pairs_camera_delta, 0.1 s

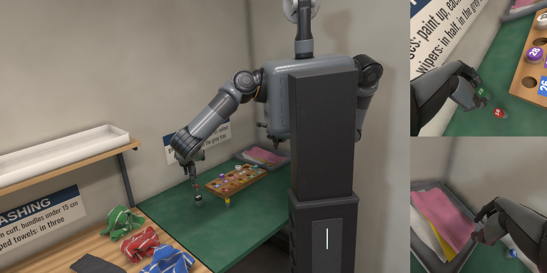R 405 48 1639, 7 90 44, 55 -40 74, 11, tips 17 27 124, 25 66 125, 6 43 74, -13 40 67. L -63 217 1521, 13 93 35, 4 34 -94, 36, tips 17 -21 123, 26 -73 125, 6 -73 125, -13 -40 67. Base. Camera 770, -13 -93 -34

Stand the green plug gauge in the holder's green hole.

R: position x=+0 y=+0 z=+0 rotation rx=+0.1 ry=+0.1 rz=+0.0 grip=+1 thumb thumb_x=+0 thumb_y=+0 thumb_z=+0 index index_x=+0 index_y=+0 index_z=+0 middle middle_x=+0 middle_y=+0 middle_z=+0 ring ring_x=+0 ring_y=+0 ring_z=+0 | L: position x=+3 y=+9 z=+4 rotation rx=+0.2 ry=+0.6 rz=+0.2 grip=+1 thumb thumb_x=+0 thumb_y=+0 thumb_z=+0 index index_x=+0 index_y=+0 index_z=+1 middle middle_x=+0 middle_y=+0 middle_z=+0 ring ring_x=+0 ring_y=+0 ring_z=+0 | base forward=+0 left=+0 turn_left=+0.0
